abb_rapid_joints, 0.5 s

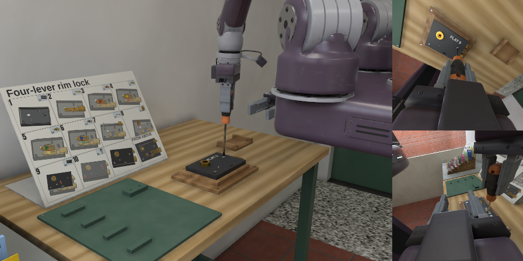R joints 35 64 17 116 -112 -76 -18, 309 -117 179, 17 98 -11, 99 -17 3, 50. L joints -40 36 27 77 -1 41 61, 407 -100 181, 0 2 -100, 34 -94 -2, 32. Torso joints 840. Base. Camera -158 789 424, 58 -76 -29, -79 -61 1
T_ROB_R: MoveAbsJ [34.9,64.3,17.3,116.3,-112.0,-76.4,-18.5], vmax, fine, tool0;
T_ROB_R: g_MoveTo 50.0;
T_ROB_L: MoveAbsJ [-40.3,35.5,26.7,77.1,-1.4,41.2,61.4], vmax, fine, tool0;
T_ROB_L: g_MoveTo 31.6;
Set_torso [840.2];
Set_base [0.0,0.0,0.0];

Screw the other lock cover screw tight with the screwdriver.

T_ROB_L: MoveAbsJ [-39.9,35.7,26.8,77.1,-0.5,40.9,21.5], vmax, fine, tool0;
T_ROB_L: g_MoveTo 21.8;
Set_base [-0.1,0.1,0.0];
